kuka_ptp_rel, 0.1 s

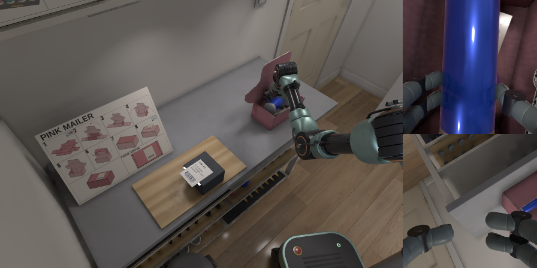R joints -6 30 118 59 -69 -86, 487 -206 140, 48 56 -68, -31 83 47, 30, tips 0 -24 130, 12 23 130, -12 23 131. L joints 30 4 78 11 -93 40, 629 240 88, 26 -12 -96, -75 -65 -12, 51, tips 0 33 145, 12 -35 146, -12 -35 146. Torso joints 775. Base. Camera -222 700 913, 65 -9 -76, -13 -99 0

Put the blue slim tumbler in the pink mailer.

R: GRIP(29.9)
L: PTP_REL {A1 -0.03, A2 0.00, A3 -1.30, A4 0.01, A5 1.31, A6 -0.25}
L: GRIP(36.2)
